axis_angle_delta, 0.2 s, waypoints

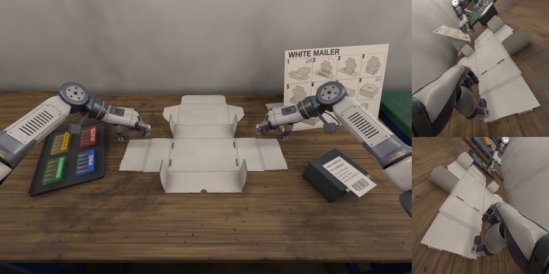R 618 -220 58, 10 16 -98, 11 98 17, 25, tips 16 19 107, 16 74 108, 6 44 74, -10 41 66, -21 39 60. L 614 237 58, 10 -16 -98, -12 98 -17, 25, tips 16 -19 106, 17 -74 107, 6 -43 74, -10 -40 66, -21 -39 60. Base. Head 0 45. Camera 131 0 546, 71 0 -71, 0 -100 0

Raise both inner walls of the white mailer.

right position: -2.6 -3.8 -3.4; rotation: -0.07 0.67 0.74 6.7; gripper: 2.6; thumb: 0.0 0.0 0.0; index: 0.0 0.0 0.0; middle: 0.0 0.0 0.0; ring: 0.0 -0.1 0.0; little: 0.0 0.0 0.0
left position: -2.6 3.7 -3.3; rotation: 0.00 0.67 -0.74 6.7; gripper: 2.5; thumb: 0.0 0.0 0.0; index: 0.0 0.0 0.0; middle: 0.0 0.0 0.0; ring: 0.0 0.1 0.0; little: 0.0 0.0 0.0
base: 0.0 0.0 0.0
